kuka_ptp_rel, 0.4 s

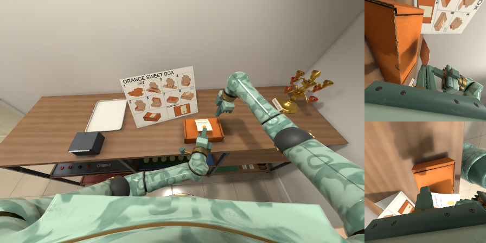R joints 52 19 -41 66 89 -117 -29, 544 -177 140, -2 17 -99, -99 -10 1, 0. L joints 22 1 -75 79 -45 -67 22, 444 -101 124, 95 -24 -17, 18 2 98, 0. Torso joints 430. Base. Head 2 54. Camera 111 3 658, 59 2 -81, 3 -100 0

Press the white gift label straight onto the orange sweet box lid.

R: PTP_REL {A1 -0.10, A2 -5.58, A3 -2.06, A4 -5.02, A5 -5.60, A6 5.43, A7 -0.91}
L: PTP_REL {A1 0.03, A2 -2.27, A3 -0.37, A4 -7.47, A5 -2.39, A6 2.56, A7 4.95}
L: GRIP(0.0)
